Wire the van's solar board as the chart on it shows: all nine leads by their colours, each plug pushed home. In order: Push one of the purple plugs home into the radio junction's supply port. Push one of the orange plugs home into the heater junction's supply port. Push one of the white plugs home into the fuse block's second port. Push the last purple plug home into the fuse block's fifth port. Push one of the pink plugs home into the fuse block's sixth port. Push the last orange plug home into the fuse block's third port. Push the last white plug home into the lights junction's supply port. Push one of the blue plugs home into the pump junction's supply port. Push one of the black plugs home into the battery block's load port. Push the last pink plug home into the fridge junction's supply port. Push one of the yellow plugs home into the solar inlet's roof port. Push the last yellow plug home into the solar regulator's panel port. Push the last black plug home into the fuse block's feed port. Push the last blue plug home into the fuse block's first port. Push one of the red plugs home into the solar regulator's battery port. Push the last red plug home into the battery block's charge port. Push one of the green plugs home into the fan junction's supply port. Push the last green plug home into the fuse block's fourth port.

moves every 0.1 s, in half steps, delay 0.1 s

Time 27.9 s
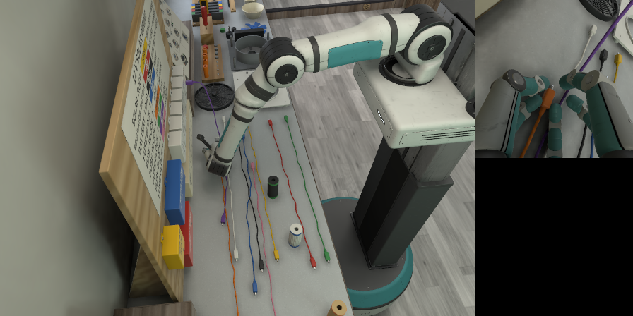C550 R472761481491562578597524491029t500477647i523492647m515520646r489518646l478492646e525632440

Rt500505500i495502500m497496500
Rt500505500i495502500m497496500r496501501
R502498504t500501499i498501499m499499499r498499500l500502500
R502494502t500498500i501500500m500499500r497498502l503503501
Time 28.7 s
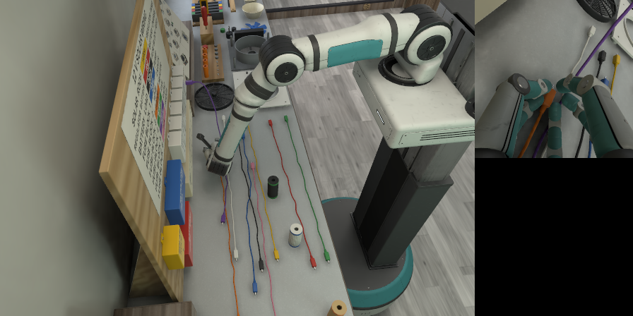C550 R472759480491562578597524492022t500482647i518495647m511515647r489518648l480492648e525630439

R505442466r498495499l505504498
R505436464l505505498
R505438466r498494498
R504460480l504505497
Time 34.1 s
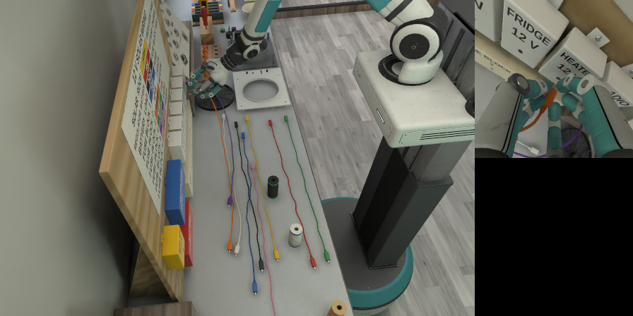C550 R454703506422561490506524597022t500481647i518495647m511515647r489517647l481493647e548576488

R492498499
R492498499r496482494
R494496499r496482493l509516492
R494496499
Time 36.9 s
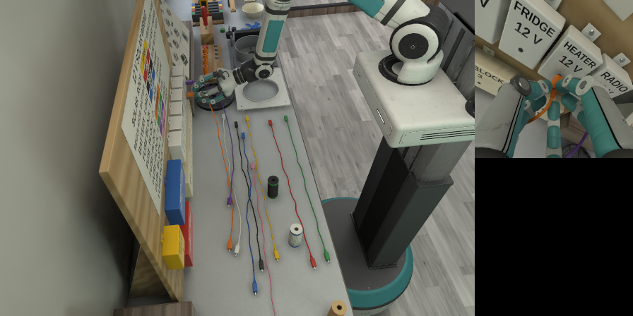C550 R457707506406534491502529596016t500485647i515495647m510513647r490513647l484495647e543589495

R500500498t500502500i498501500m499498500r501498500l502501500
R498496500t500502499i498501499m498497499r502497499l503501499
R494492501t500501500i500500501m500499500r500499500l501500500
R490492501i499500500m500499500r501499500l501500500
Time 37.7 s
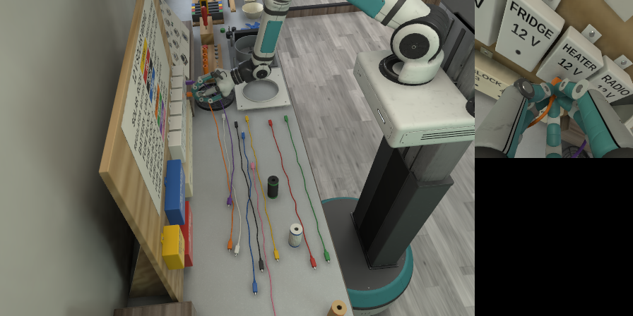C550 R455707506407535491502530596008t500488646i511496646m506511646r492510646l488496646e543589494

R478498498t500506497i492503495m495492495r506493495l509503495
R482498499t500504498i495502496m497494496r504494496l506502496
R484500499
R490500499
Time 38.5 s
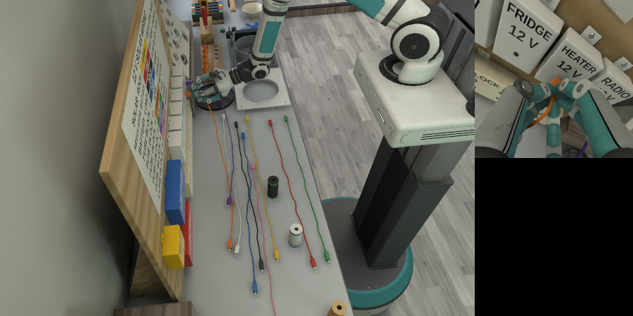C550 R454707506406534491502529596009t500488645i511496645m507511645r493510645l488496645e542590494

R508492499500500498500t500485501i515495502m510513502r491513502l485495502
R516482499501500494500m505507501l492497501
R522470502501500492500t500496500r498503500
R524456502501500492500
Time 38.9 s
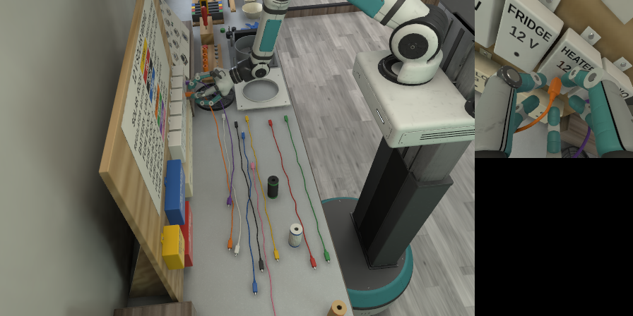C550 R455706506407536491503529596044t500470646i528491647m518524647r483524647l472491647e544587494

R520458500501500494500
R512478499500500496500
hold
hold
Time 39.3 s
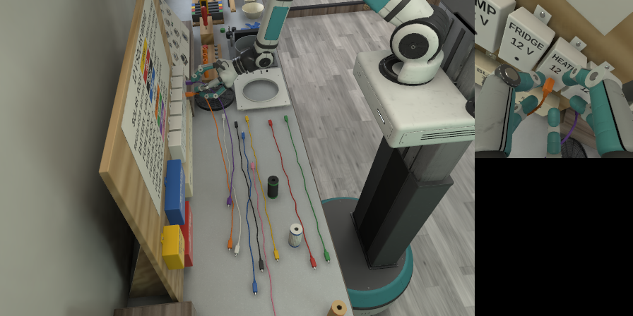C550 R459698506409541492504529596046t500469646i530490647m518525647r482525647l471490647e548578492

hold
hold
R528484500500510498500
R552476502500522496500
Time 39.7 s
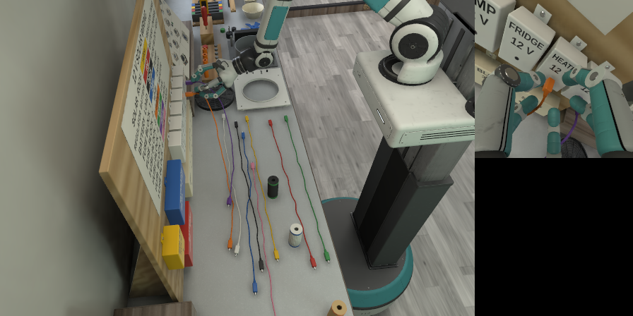C550 R459699506409541492504529596046t500469646i530490647m518525647r482525647l471490647e548578492

R560486503500530496500
R558506503501534494500
R552526504501534492500
R546542504499536492500
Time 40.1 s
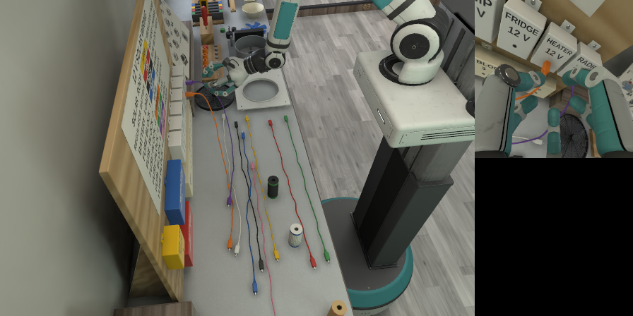C550 R471697508411544511525528593046t500469646i530490647m518525647r482525647l471490647e551571488

R542550505499536492500
R540554507499536492500
R540556507497536492500
R536558507497536492500
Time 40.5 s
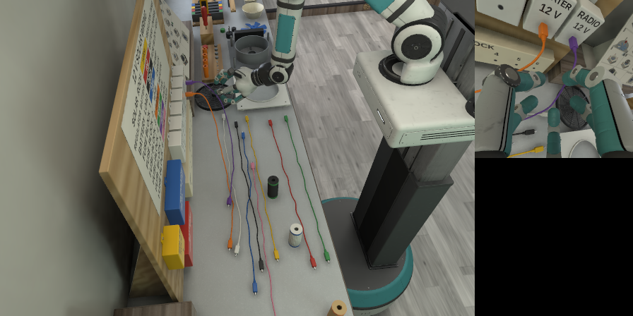C550 R480708510420550533550527582046t500469646i530490647m518525647r482525647l471490647e545576483

R532560507497536494500
R530562504497536494500
R528564502497536494500
R524566500495536494500
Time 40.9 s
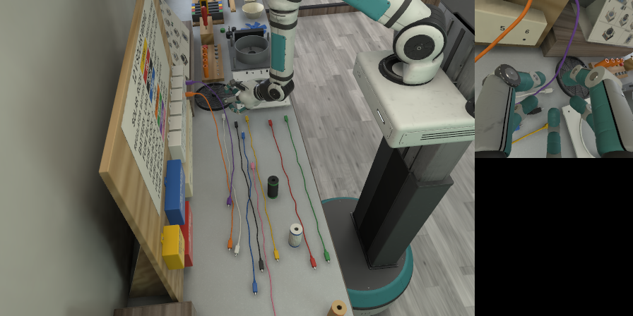C550 R488721512434555551572526565046t500469646i530490647m518525647r482525647l471490647e537585478

R516568501494536496500
R510568503496534496500
R506564504496532496500
R501560506496530498500
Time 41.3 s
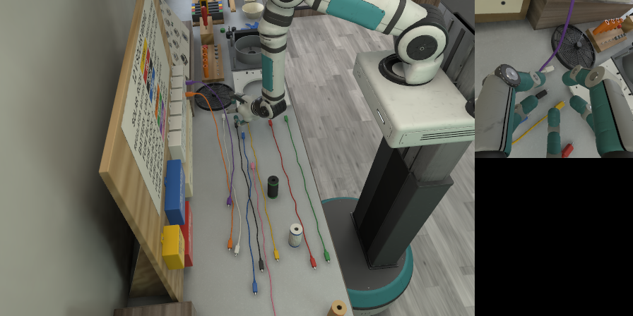C550 R492737513452559564587525542046t500469646i530490647m518525647r482525647l471490647e530598471

R499548508498524500500
R497536508498518500500
R500518504498510500500
hold
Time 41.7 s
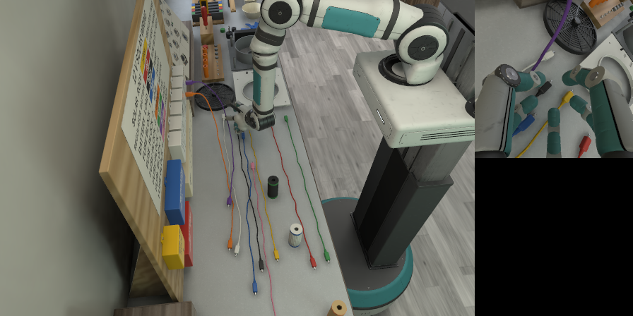C550 R492748515465561571594525524046t500469646i530490647m518525647r482525647l471490647e526609468

R502498500
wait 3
R502500502
hold
R502498502
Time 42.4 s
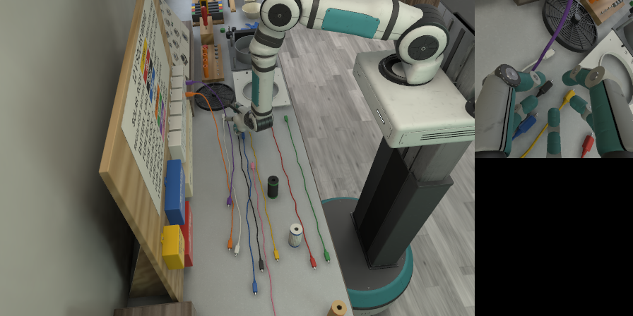C550 R492749515466561571594525523046t500469646i530490647m518525647r482525647l471490647e526610468

hold
hold
hold
R508474499
R512446495
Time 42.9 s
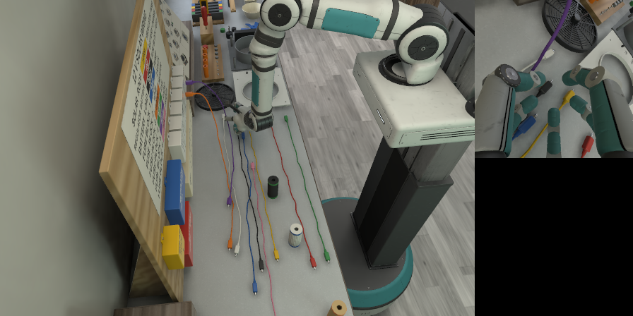C550 R492748515466562571594525523046t500469646i530490647m518525647r482525647l471490647e526609468

R513424491
R513416485
R512414479
R510416475
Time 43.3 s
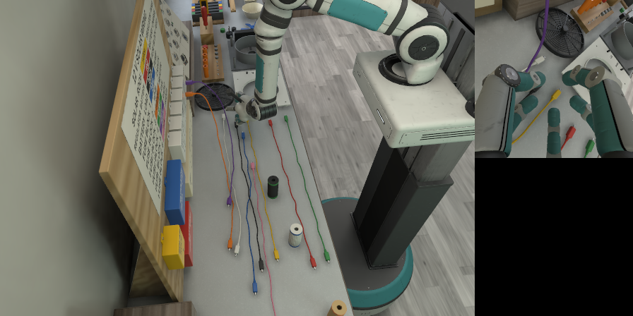C550 R495732512466562571594525523046t500469646i530490647m518525647r482525647l471490647e530595466

R506422472
R506434474
R503466488
R500494502500502498500
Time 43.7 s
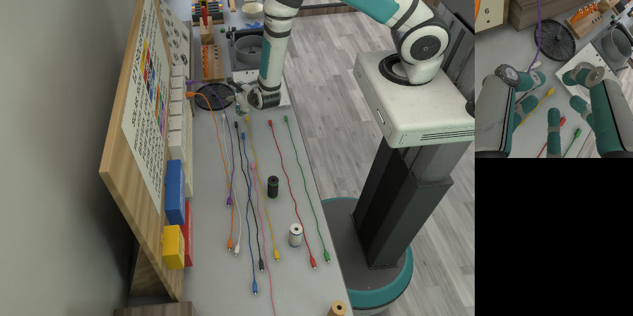C550 R496716506466561571594525523046t500469646i530490647m518525647r482525647l471490647e537579460

hold
hold
hold
R498524520500502502500
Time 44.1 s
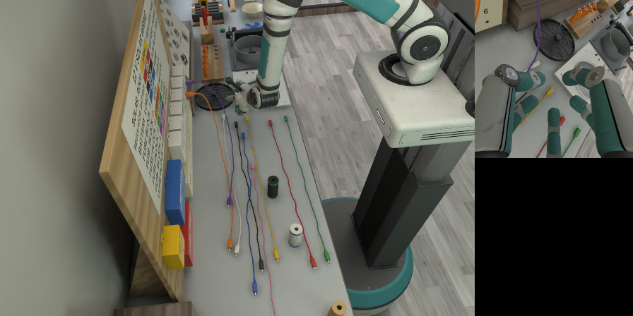C550 R495717507467562571594524523046t500469646i530490647m518525647r482525647l471490647e538578460

R495554540500504502500
R492574551500504500500
R492582549500506500500
R489586531500506500500
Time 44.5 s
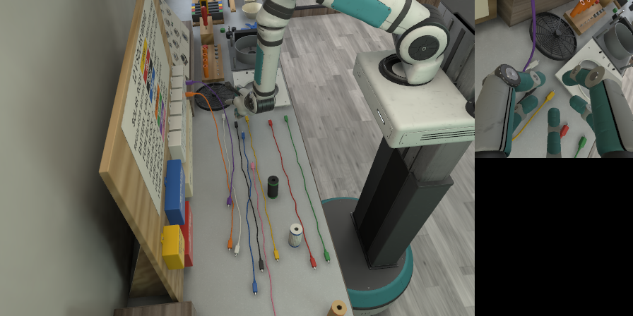C550 R494730515469562572595524520046t500469646i530490647m518525647r482525647l471490647e533588466

R485584511500506500500
R486570503
R486552501500502502500
R494526499500502502500
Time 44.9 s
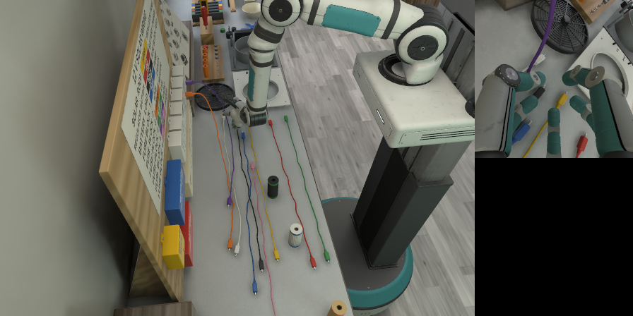C550 R490747518472562574596524516046t500469646i530490647m518525647r482525647l471490647e527607469

R500506500
hold
hold
R482506521500512500500
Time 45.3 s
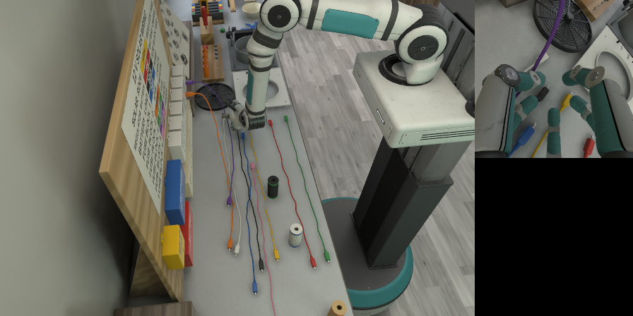C550 R490749518473561574596525515046t500469646i530490647m518525647r482525647l471490647e526611469

R464514541500522500500
R455518552500526500500
R453518554500528500500
R458522551500528500500
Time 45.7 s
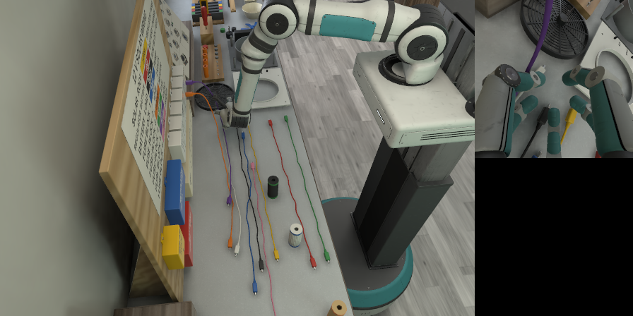C550 R482753528485561578597524499046t500469646i530490647m518525647r482525647l471490647e526617471

R462526545500524500500
R475530530500514500500
R489528513t500501501i498501500m499498500r501498500l502501500
R498518504t500504501i494502500m497496500r503495500l505502500
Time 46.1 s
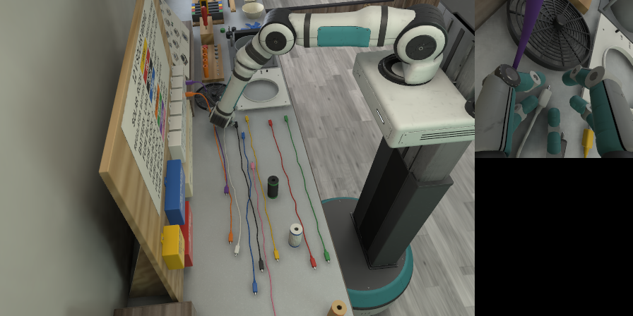C550 R475759536498561579596524485046t500469646i530490647m518525647r482525647l471490647e526631474

Rt500505500l505502500
R504504500t500506500i494502500m497496500r502495500l504502500
R502504500t500506500i494502500m497495500r503495500l505502500
Rt500506500i494502500m497495500r503496500l504502500
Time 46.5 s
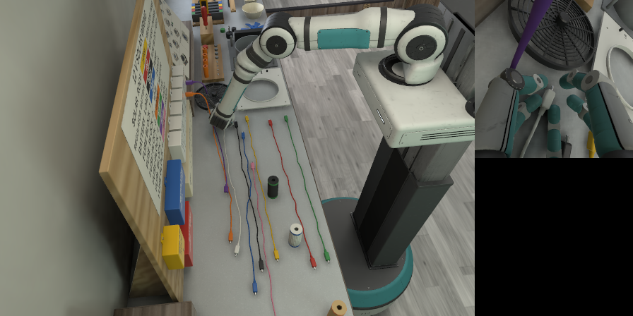C550 R475761536497561579596524485034t500475647i524492647m515521647r486520647l477492646e527634474

R502502500t500506499i494502499m497495499r499500500l499501500
R502502500t500506500i494502500m496495500
Rt500505500i494502500
Rt500505500i495502500m497496500
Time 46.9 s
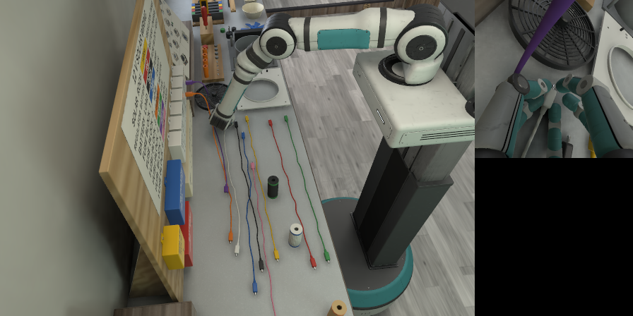C550 R475761536497561579596524485023t500482647i517494647m511515647r488518646l480492646e527635474

R502498500t500498500i502499500m500501500r500497501l502502501
R502494500i504499499r501496501l503503501
R504490498
R503490488m501501500r501495499l503504500
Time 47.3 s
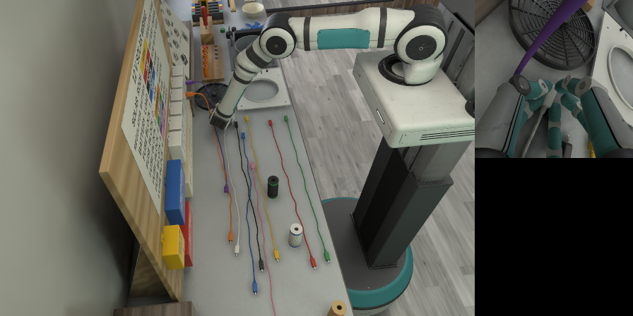C550 R475761536497561579596524485022t500482647i517495647m510515647r489518648l480492647e527634474

R504492476l503504499
R505494468r500494498
R505494466
R510488473l503505498
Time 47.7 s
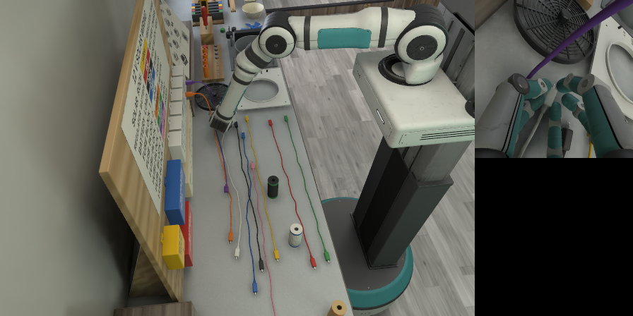C550 R475760531497561579596524485023t500481647i518494646m511515647r489517648l481492648e526632472

R515476483r500494498
R527458494r499493497l503506497
R536442501
R542432505r499493497l503506497
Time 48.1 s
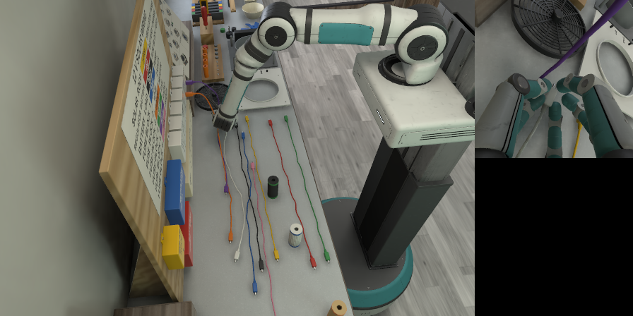C550 R479753527496561579596524485022t500481647i518494646m511515647r490517647l482492647e525624470

R542432505r499493497
R528456502r499492497l503507497
R510486501r498492497
hold
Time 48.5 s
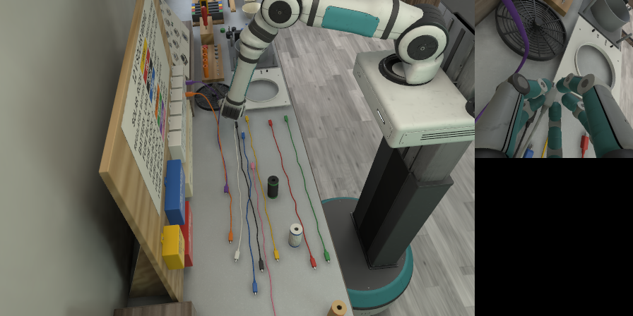C550 R486742528496561579596524485022t500481647i518494646m511515647r490517647l482492647e527609471

Rl503508498
hold
R506494501500498500500r498491498
R518478498500490502500
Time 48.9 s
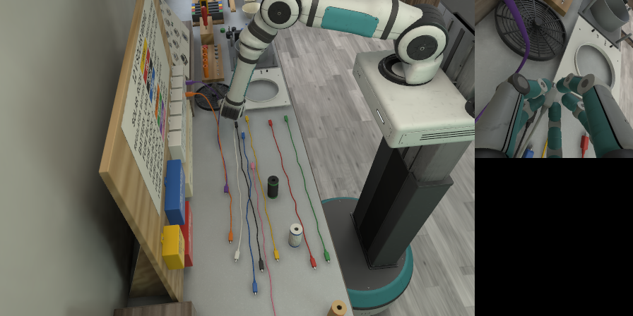C550 R486742528497561579596524485022t500481647i518494646m511515647r489517647l481493647e527609471

R533462493500480502500l504509497
R540458479500472500500r498490497
R541466463500466500500
R535476447500464500500l505509497
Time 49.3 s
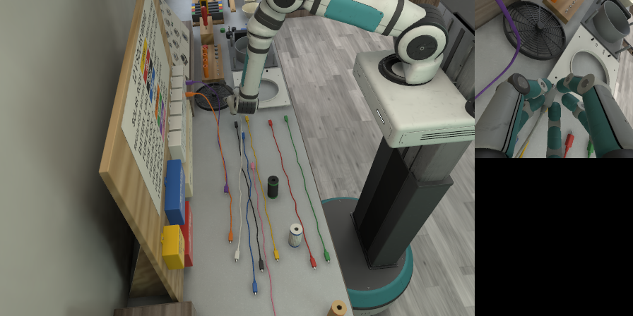C550 R493734525483561577597525502023t500481647i518494646m511515647r489517647l481493647e529599471

R529484438500466500500r498490496
R524492432500466500500r498489496l505510496
R520496427500466500500
R516498425500466500500
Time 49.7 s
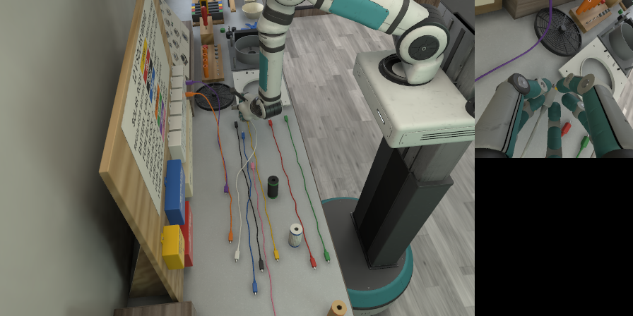C550 R498732510463561570593525528022t500481647i518494646m511515647r489517647l481493647e531592466

R510498425500466500500r498489496l505510496
R504500426500466500500l506511496
R500502428500464500500r498488496
R494502433498464500500
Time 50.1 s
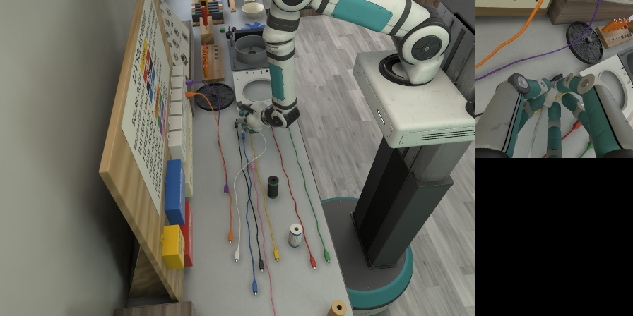C550 R499732492446561558582524552022t500481647i518494646m511515647r489517647l481493647e531591457

R489502439498466500500
R483504444500466500500r498488495l506512495
R478508452500464500500
R473508458498464500500r498487495
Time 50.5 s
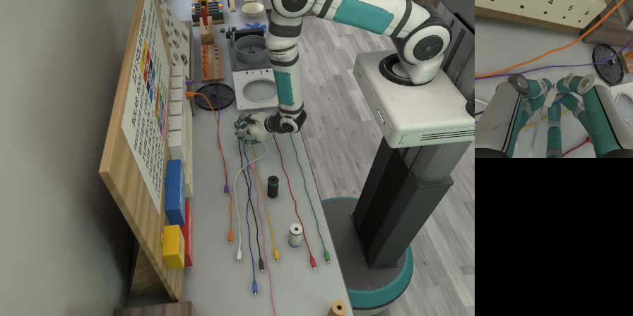C550 R495733478433561541566524572022t500481647i518494646m511515647r489517647l481493647e530592452

R471508463498464500500
R462510471500464502500
R454512476500466502500
R448512480498466500500l506513495
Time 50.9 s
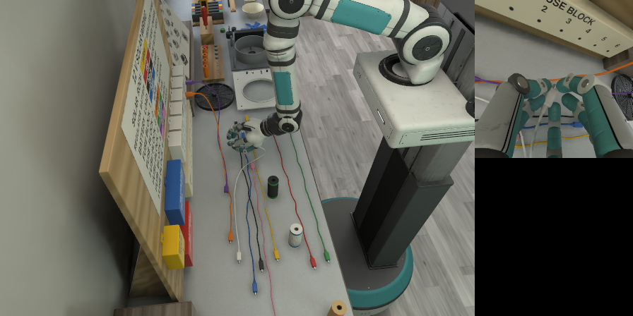C550 R487735469424561522544524587022t500481647i518494646m511515647r489517647l482493647e529595455

R441514483498464500500r498486496
R435516489500466500500
R432514494500470500500r498486495
R440512497498478500500
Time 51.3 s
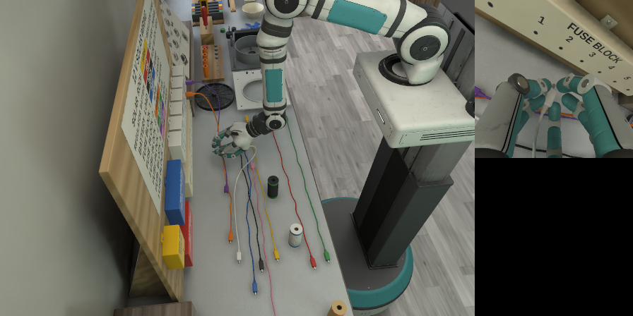C550 R473739465421561502521524595022t500481647i518494646m511515647r489517647l481493647e528598462

R454508500498484500500r497485494l507513494
R476502502l507514494
R494500501500498500500
hold
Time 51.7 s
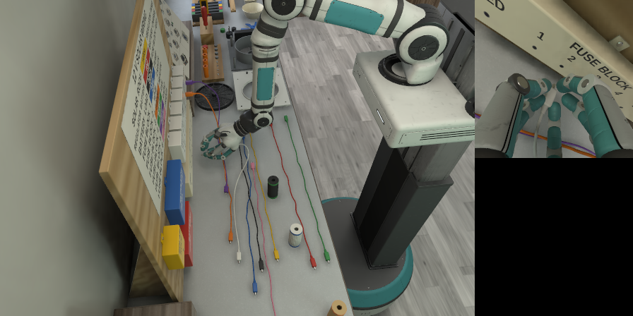C550 R464741464421562494511524596022t500481647i518494646m511515647r489516647l482493647e528601466

Rr497485494
hold
R490496499
R478494498r497484494l507515494
R474496498
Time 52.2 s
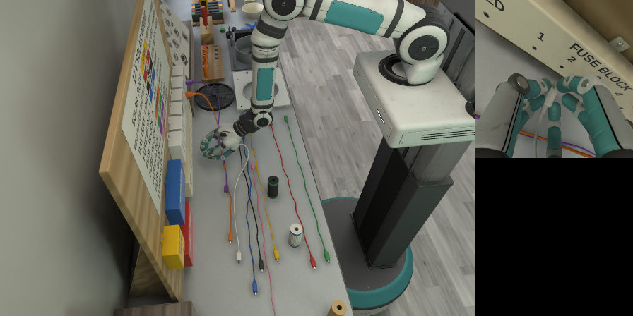C550 R463741464421561494511524596022t500481647i518494646m511515647r489516647l482493647e528601466

R476498498
R480498498
R486498499
R488496501r497483493l507515493
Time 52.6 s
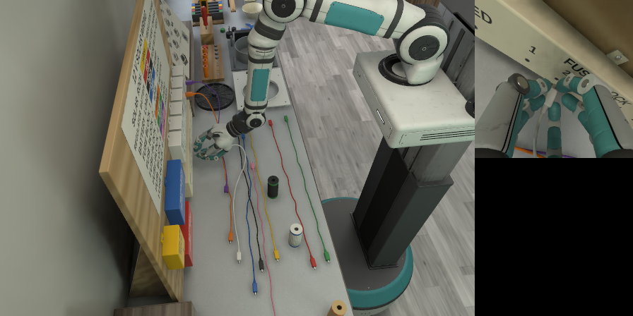C550 R457740463421562494511524596022t500481647i518494646m511515647r489516647l482493647e528602465

R492496501
R494498499l507516493
R494498499
R496498502500500504500
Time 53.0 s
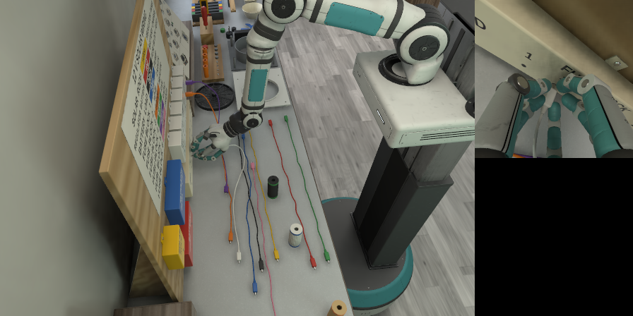C550 R455740463422562494511524596022t500481647i518494646m511515647r489516646l481493646e527602464

R496498502499500508500r496483494l508516494
R494498499498500518500
R496498500498500526500
R496498502497500530500l509516493
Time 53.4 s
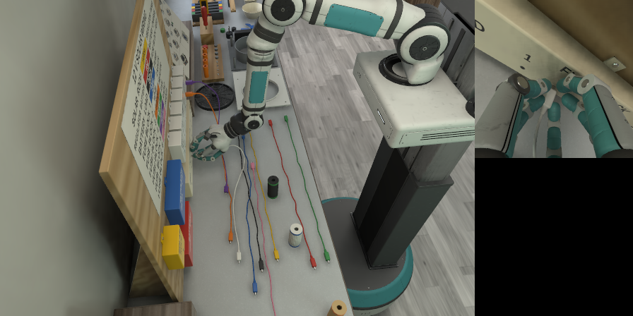C550 R455740463418557493510526596022t500481647i518494646m511515647r488516647l480494647e527605465

R496496502498500528500l510516493
R494496501499500518500r498482493
R494496501499500510500l511516492
hold
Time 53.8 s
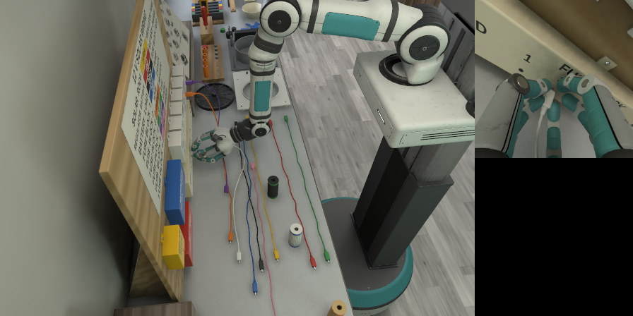C550 R455740463410543493505528596023t500481647i518494646m511515647r488517647l480494647e525613466

R492494499r498481493l512516492
Rt500502500i499500501m499498500r499490497l507509496
R494494501t500504500i496501501m498497500r500497499l503503499
R496496502t500502499i498500499m498498499r502495498l505503498
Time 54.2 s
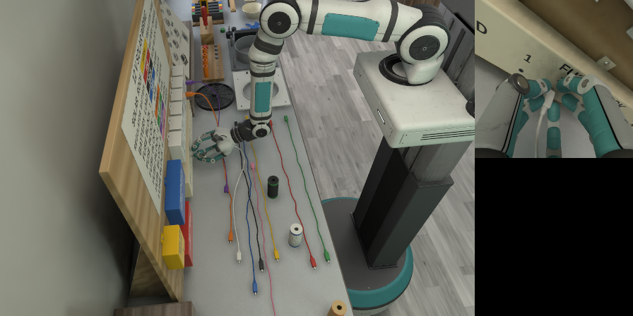C550 R455740463409542493505528596023t500481647i518494647m511515647r488517647l480494647e525613466

Rt500498499i501500499m500501499r500497498l502502498
R502500500t500492500i506498499m504506500r497501499l497500499
R510500501t500490501i509497501m506508501r495504500l494499500
R518502502500500504500r495504500l494499500
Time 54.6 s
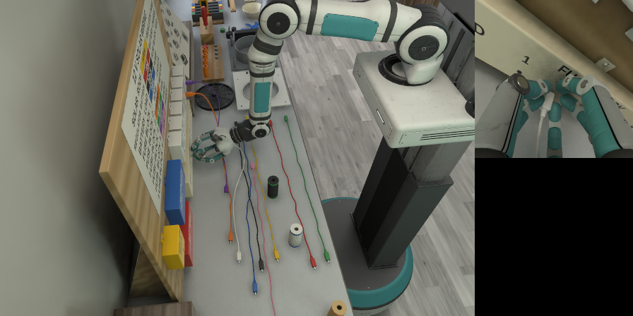C550 R454740463409541493505528596023t500481646i518494646m510515646r489518646l480492647e525614466

R526506504499500506500t500496500m503504500r496504500l495500500
R528512506499500506500t500503500i498501500m498497500r501498500l502501500
R524514504499500506500t500508500i493502500m496494500r504494500l507503500
R516514503499500508500t500511500i490503500m494491500r507491500l511503500
